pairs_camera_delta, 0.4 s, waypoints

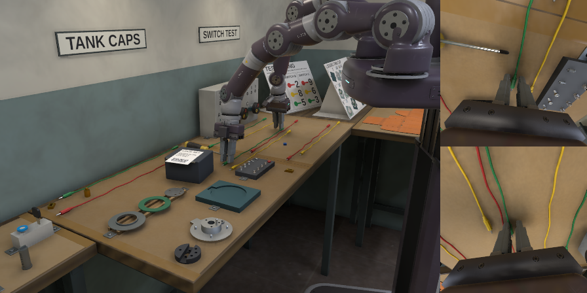R 263 -96 1631, 10 88 46, -84 -17 51, 14. L 24 42 1262, -7 98 18, 85 15 -50, 18. Base. Camera 468, -2 -95 -32

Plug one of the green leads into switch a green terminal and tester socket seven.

R: position x=+0 y=+3 z=+1 rotation rx=+0.1 ry=+0.0 rz=+0.1 | L: position x=+0 y=+2 z=+0
